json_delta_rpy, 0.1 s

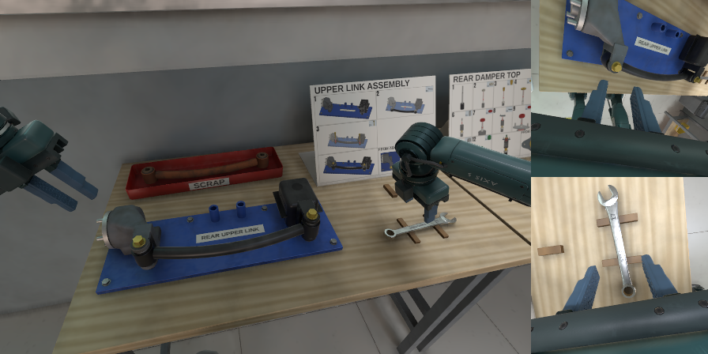R 469 -457 94, 4 -41 -91, -100 -9 -1, 59. L 482 221 241, 6 -42 -90, 6 -90 43, 32. Base. Head -11 39. Camera 113 -17 537, 76 -15 -63, -20 -98 0

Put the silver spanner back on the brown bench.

{"right": {"position": {"x": -0.7, "y": 3.8, "z": 12.0}, "grip": 0.63}}
